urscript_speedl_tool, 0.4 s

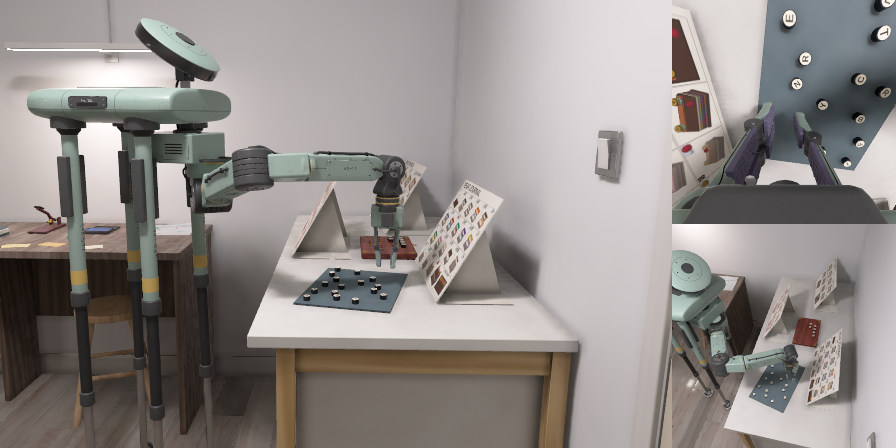R 138 384 1511, 0 100 0, -100 0 7, 25. Base. Camera 462, 0 19 98, 100 -1 0

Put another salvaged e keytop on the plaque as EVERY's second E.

speedl(in_tool([0.221, 0.014, 0.055, 0.01, -0.02, 0.02]), a=5)
rq_move(202)
set_base([0.000, 0.000, 0.000])
